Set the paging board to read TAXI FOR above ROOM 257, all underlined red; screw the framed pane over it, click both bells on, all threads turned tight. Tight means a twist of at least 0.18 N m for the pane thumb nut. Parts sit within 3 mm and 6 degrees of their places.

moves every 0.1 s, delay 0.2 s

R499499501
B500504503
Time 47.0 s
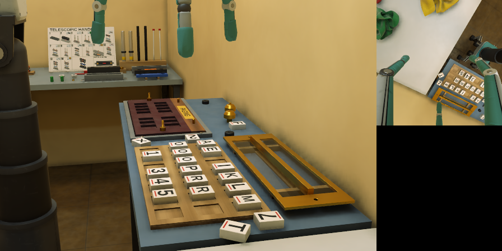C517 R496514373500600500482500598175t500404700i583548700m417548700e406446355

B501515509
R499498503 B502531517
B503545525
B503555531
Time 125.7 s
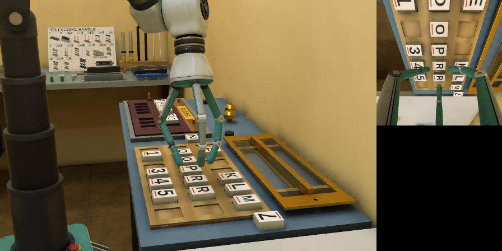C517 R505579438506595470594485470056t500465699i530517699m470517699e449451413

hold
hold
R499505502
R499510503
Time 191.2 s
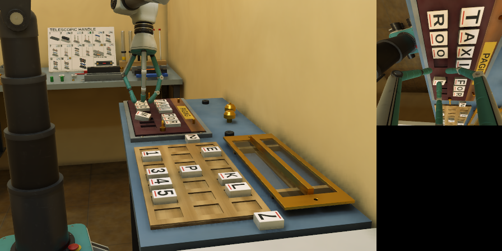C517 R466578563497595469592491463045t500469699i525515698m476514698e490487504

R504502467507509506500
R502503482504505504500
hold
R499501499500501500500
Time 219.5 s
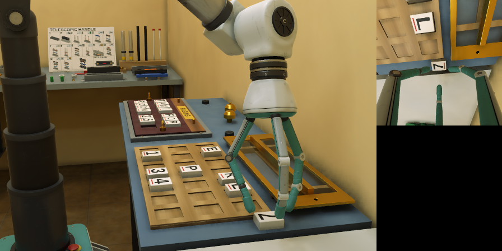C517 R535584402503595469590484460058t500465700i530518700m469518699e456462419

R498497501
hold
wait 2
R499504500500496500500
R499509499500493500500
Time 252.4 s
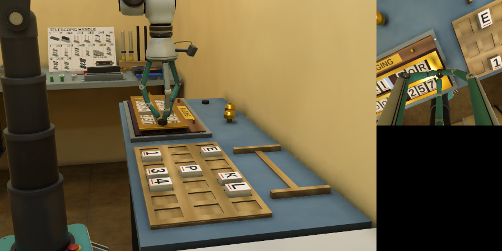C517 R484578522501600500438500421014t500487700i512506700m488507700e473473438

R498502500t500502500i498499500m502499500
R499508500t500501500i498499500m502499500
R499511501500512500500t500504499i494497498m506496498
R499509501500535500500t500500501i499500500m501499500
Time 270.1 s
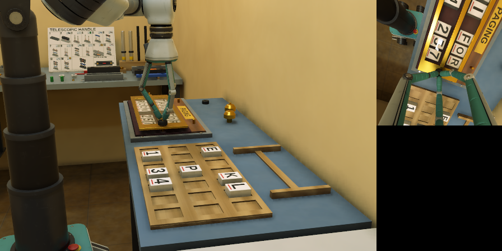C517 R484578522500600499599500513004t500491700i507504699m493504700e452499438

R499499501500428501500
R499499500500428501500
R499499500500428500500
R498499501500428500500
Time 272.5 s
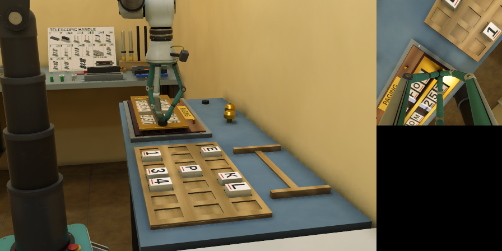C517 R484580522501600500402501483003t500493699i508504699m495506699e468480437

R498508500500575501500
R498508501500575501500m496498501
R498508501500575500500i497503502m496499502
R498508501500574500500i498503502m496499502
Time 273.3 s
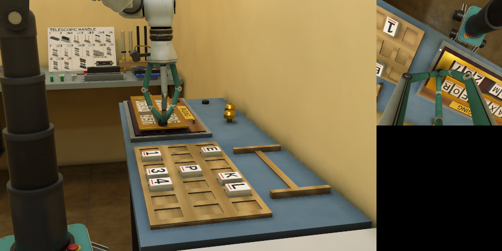C517 R484580522501600499495501600003t500491699i507501699m494502699e461489436

R499508502500575500500t500500501i498507502e484516501
R499508502500575500500i499508502m496504502e483517502
R500508502500575500500t500501501m496505502
R500508501501575500500i500509502
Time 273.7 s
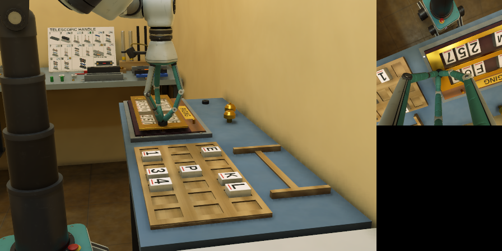C517 R484580522500600500572500569003t500491700i506501699m492501699e456494437

R500508501500575500500m497506502
R501508501500575499500i502508502m498506502
R501508501500574499500m499507502
R501508500500574499500i504506502
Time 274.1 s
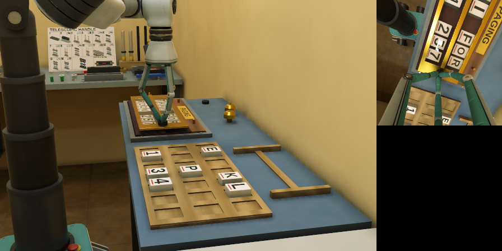C517 R483580522499600500600501492003t500492700i504505700m491502700e450500438

R501508500500575500500i505505502m500507502e469527512
R501508500500575500500i506504501m500507501e468529516
R501507499499571500500t500498501i506503501m500507501e467528518
R500501499499551500500t500497501i507503502m501506502e475520514
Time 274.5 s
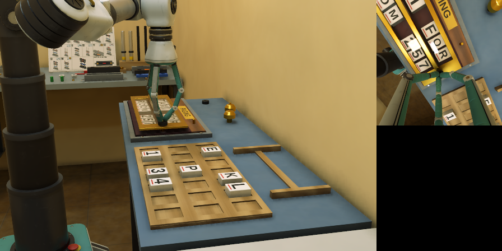C517 R483580523500600500560500420003t500493700i504507699m491503699e441509442

R500496498499529500500t500496501i507501502
R500494499t500496501
R500495499t500499500i503500501
Rt500501499i498497499m500497499
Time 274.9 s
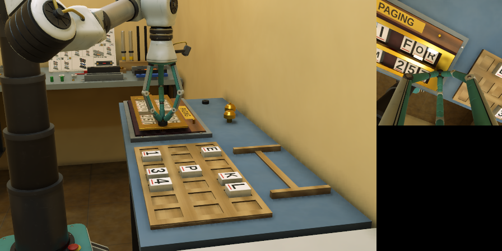C517 R484579522499600500510500401009t500491700i510508701m493508701e434517447

Ri496496498m500495498
Ri496497499
hold
R499499501500488500500
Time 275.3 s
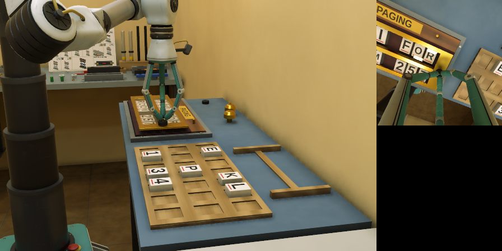C517 R484579522500600500508500400005t500491699i509505699m492505700e433517447

R499499501500465500500
R499499500500445499500
R499499500500433500500
R499499500500429500500e530468478
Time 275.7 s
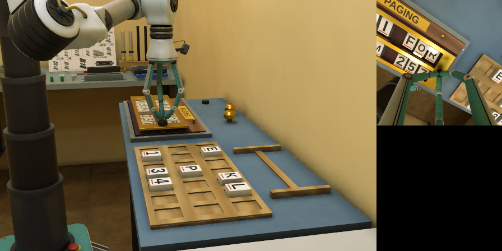C517 R484579522500600500530500405004t500491699i507504700m492504699e435515446

R499499500500428500500
R499499500500428500500
R498499500500428501500
R498499501500428501500
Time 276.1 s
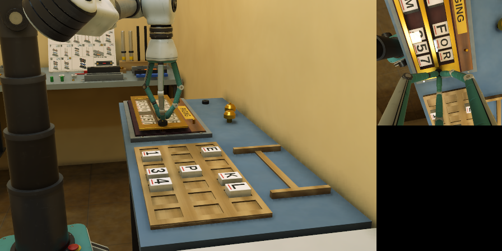C517 R484579522501600500590499457004t500491699i507504700m492504699e445506440

R499499501500428501500
R499499501500428500500
R499499501500428500500
R499499500500428500500
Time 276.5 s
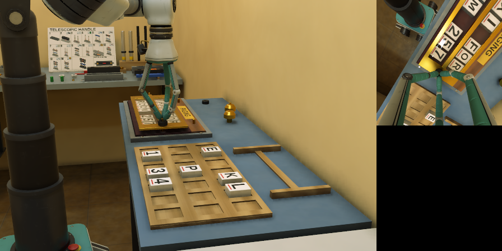C517 R484579522500600500593500538004t500491699i507504700m492504699e452498437

R499499500500428501500
R499499500500428501500
R499499501500427500500
R499499501500427500500
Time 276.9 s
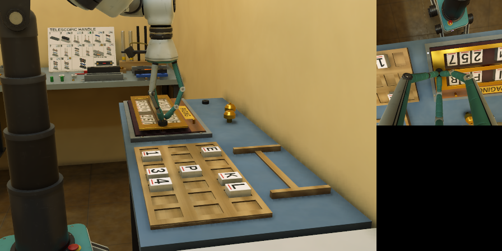C517 R484579522500600500534500594004t500491699i507504700m492504699e457492436

R499498500500427500500
R499499500500428500500
R498499501500428500500e512482498
R498499501500428500500
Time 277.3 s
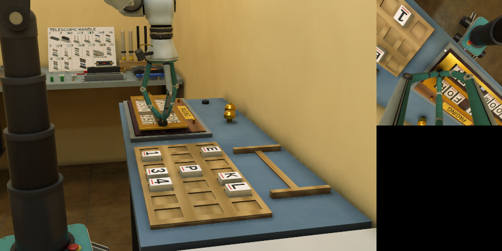C517 R484579522500600500452500588004t500491699i507504700m492504699e462488436

R499499501500428500500
R499499500500428500500
R499499500500428500500
R499499500500427500500
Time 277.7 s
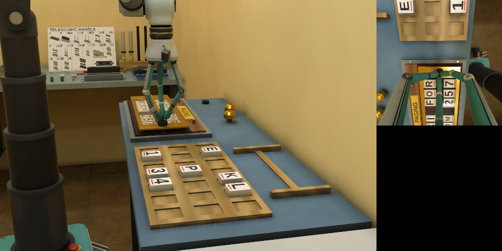C517 R484579522500600500403500523004t500491699i507504700m492504699e466483436

R499499501500427500500
R499502501500440500500
R499508501500463500500
R498511501500496500500
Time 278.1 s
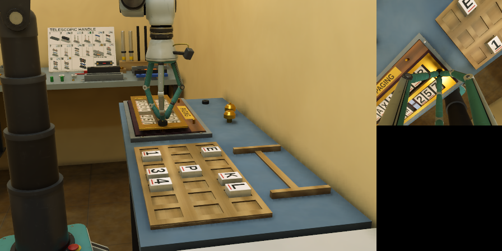C517 R484579522500600500418500443004t500491699i507504700m492504699e468479437

R498508501500530499500
R498508500500555500500
R498508500500569500500i500499501m500499501
R498507500500573501500t500499501
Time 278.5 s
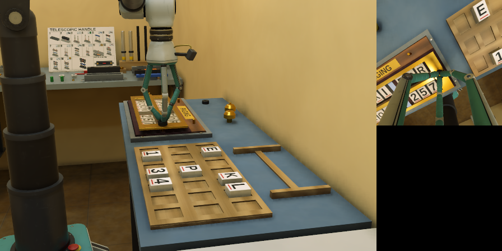C517 R484580522501600500419501442004t500492699i507505699m493505699e469479437

R498507500500574501500
R498507500500575501500m498498502
R498507500500575500500
R498508500500575500500i499501502m496497502e488513499
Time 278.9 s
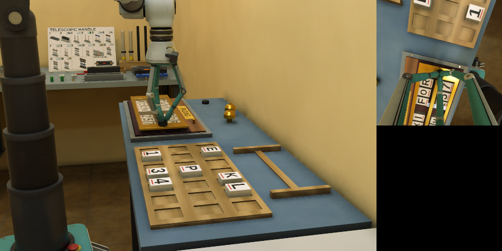C517 R484580522500600500402500519003t500492699i508503699m495505699e466483437

R498508500500575500500i499502502e488513499
R498508501500575501500t500499502m494498502
R498508501500574501500i499504501
R498508501500574500500i499504501m494499501
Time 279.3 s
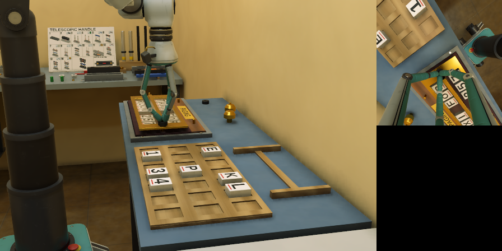C517 R484580522501600500450500587002t500491699i508502699m496504699e462487436

R498508501500574500500t500500501i499505501m495500501
R498508502501575500500
R499508502501575500500i498506501m496501501
R499508502501575500500m497502501
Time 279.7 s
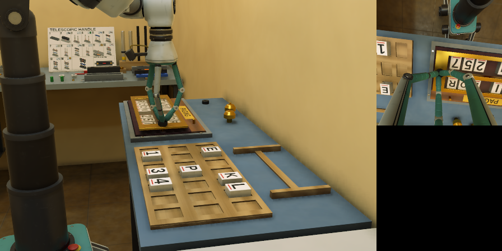C517 R484580522500600499531501595004t500491700i508502700m492502700e458492437

R499508502501575500500
R499508502501575500500t500501500i501503501m498503501e478520503
R499508502500575499500m499503501e477521505
R500508502500575499500i502502501m500504501
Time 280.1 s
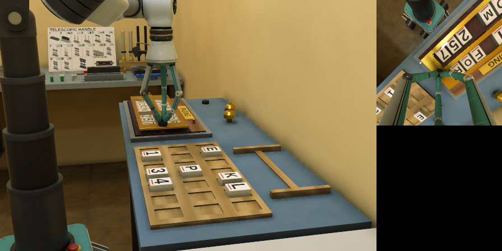C517 R484580522500600500592500539005t500491700i505505700m491502700e452498438

R500508502500575499500i503502501
R500508502500575500500t500501500i504502501m501505501
R500508501500575500500m502505501
R500508501500575500500i505501501m503504501
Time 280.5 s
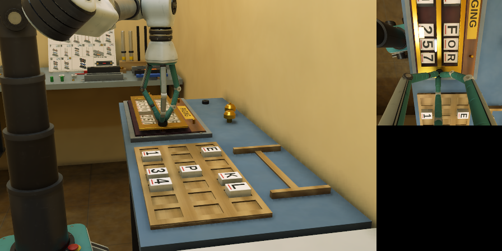C517 R483580522500600500590500457004t500492699i504505699m490502699e445506440

R500508501500575499500t500499501i506501502e462530521
R500504500500562499500i506500502
R500498500500539499500t500498501m502502502
R501495500500506500500t500491501i512503502m495505502
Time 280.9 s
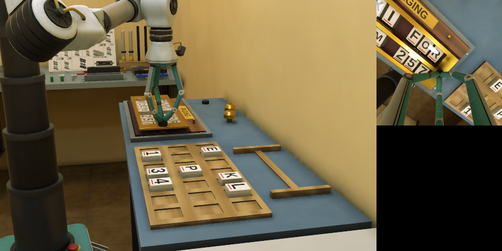C517 R483580522500600500527500404003t500494699i505506699m492505699e434516447

R501495500499473500500t500484500i517507501m488508501
R500496500499449500500t500485499i512507499m485508499
R499497500500436500500t500492500i504503499m491503499
R498498500500432500500t500498500m497499499e531467474
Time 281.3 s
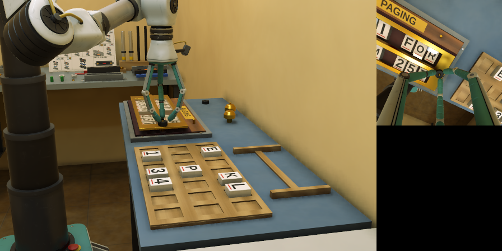C517 R484579522500600500525500403028t500480700i520510701m485512701e432518449

R498499500500431500500
R498499500500430500500
R498499500500430501500
R498499500500442501500
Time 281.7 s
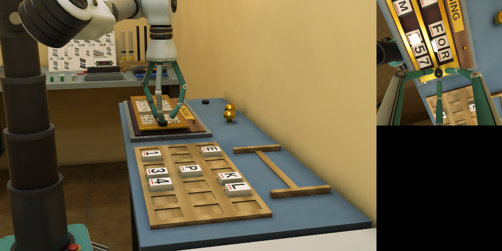C517 R484579522501600499580499440036t500476700i521512700m479513700e442509442

R499499500500464501500
hold
hold
hold
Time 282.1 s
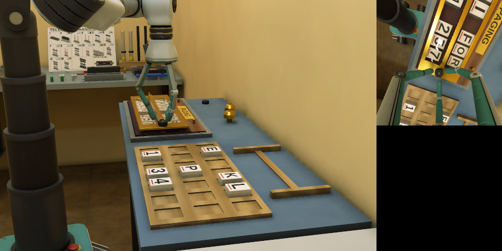C517 R484579522500600499600500507036t500476700i521512700m479512699e449502438

hold
R498504501
R498508502
R497511502
R498510501
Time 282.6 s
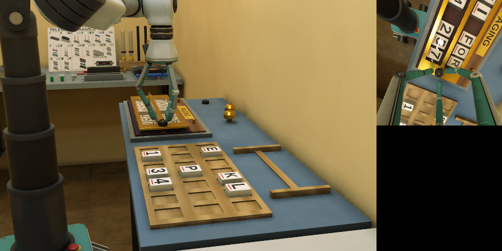C517 R484579522500600499600500509036t500476700i521512700m479512699e449502438

hold
hold
R499500501
Rt500503500i497499500m502498500
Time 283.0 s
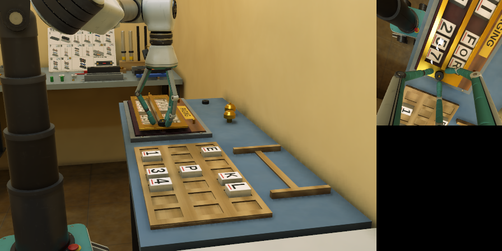C517 R483583522500600499600500509036t500476700i521512700m479512699e449503439

Rt500505500i495498500m504497500
Rt500505500i495498500m504497500
Rt500505500i495497500m504498500
Rt500502499i497498499m503499499
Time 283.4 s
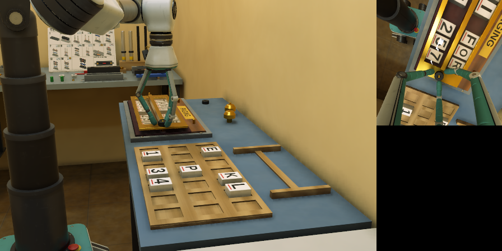C517 R483583522500600500600500509028t500480700i518510700m482510699e448503439

Rt500508497i490494496m511494496
Rt500514495i483490493m519489493
Rt500515495i482490493m519488492
R499498501500502500500t500513496i484491494m518488493
R499498501500515500500
R499498500500529499500m517488493
